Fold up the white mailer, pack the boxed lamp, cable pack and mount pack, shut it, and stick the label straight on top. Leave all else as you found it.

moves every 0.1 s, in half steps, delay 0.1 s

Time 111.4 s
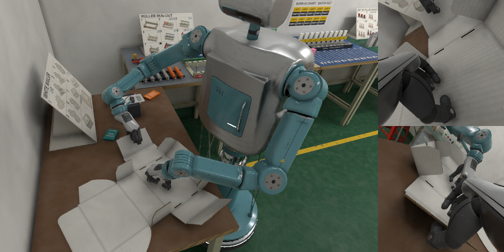C538 R454681447511599487564483425018t517524607i517569608m506544575e460630532 L484691400499600500589501454017t517476606i517431607m506456574e575651383

R517516480 Lt500500502
R513522485t500501500 Li499497503
R513502485
R516464482e490488496
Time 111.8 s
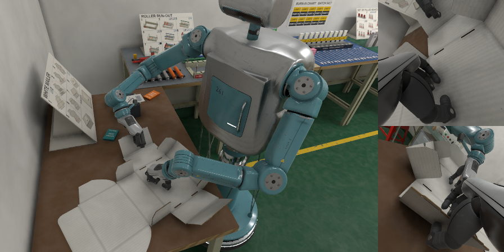C538 R457682443511599487564483425018t517523607i517569608m506544575e460632529 L484691400499600500589501454017t517476606i517431607m506456574e575651383

R518442479e484480497 Li499496502
R517446478 Lt501500501
R518458479t501502499
R518464479498500499500
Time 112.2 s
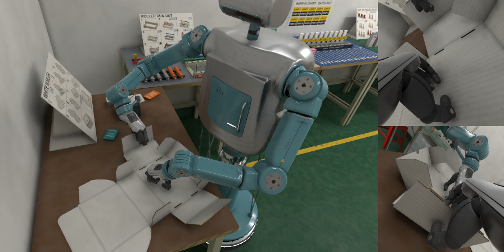C538 R461674439511599487564483425019t517523607i517569608m506544575e458630528 L484691400499600500589501454017t517476607i517431608m506456574e575651383

R520468477 Li499495502
R521472476t500503498
R518480479
Rt500504498
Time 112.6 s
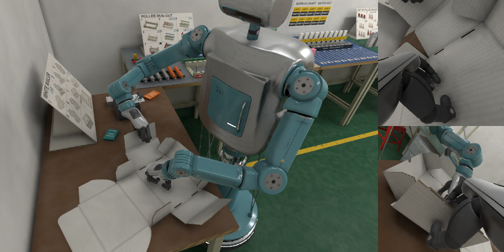C538 R465666434511599487564483425019t517523607i517569608m506544574e457629525 L484691400499600500589501454017t517476607i517431607m506456574e575651383

Rm500498500
R500502497
hold
hold
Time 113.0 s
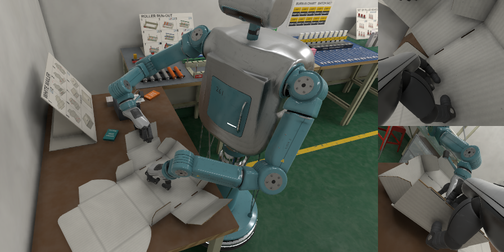C538 R466665433511599487564483425018t517524606i517569608m506544574e457629524 L484691400499600500589501454017t517475607i517431607m506456574e575651383

Rt500504499 Li499495503
R493510505
R483522517
R472532529t500504500m500499501
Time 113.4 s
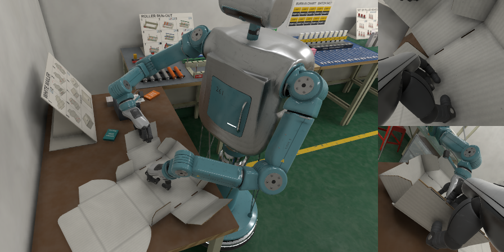C538 R465666434511599487564483425017t517524606i517569608m506543574e457629525 L484691400499600500589501454017t517475607i517431608m506456574e575651383

R467540535
R465532533
R465514533t501502500 Lt501501501
R464488535t501500500m500501500 L503490500t500508502i498489502
